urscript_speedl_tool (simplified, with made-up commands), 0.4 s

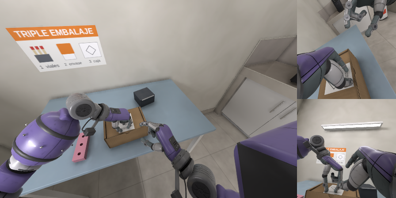R -21 346 193, -78 42 47, -6 -79 61, 27, tips 15 18 124, 15 76 125, 7 44 74, -10 40 66. L -114 418 255, 0 100 0, -86 0 -50, 11, tips 15 -28 124, 15 -64 125, 6 -44 74, -10 -40 66. Base. Camera 529, 0 67 74, 100 0 0

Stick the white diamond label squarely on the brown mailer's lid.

right: speedl(in_tool([0.000, 0.000, 0.000, 0.00, 0.00, 0.00]), a=5)
right: rq_move(182)
right: set_thumb([0.000, 0.000, 0.000])
right: set_index([0.000, 0.000, 0.000])
right: set_middle([0.000, 0.000, 0.000])
right: set_ring([0.000, 0.000, 0.000])
left: speedl(in_tool([-0.012, 0.022, -0.083, 0.00, 0.00, 0.00]), a=5)
left: rq_move(217)
left: set_thumb([0.000, 0.005, 0.000])
left: set_index([0.001, -0.005, 0.002])
left: set_middle([0.000, 0.000, 0.000])
left: set_ring([0.000, 0.000, 0.000])
set_base([0.000, 0.000, 0.000])
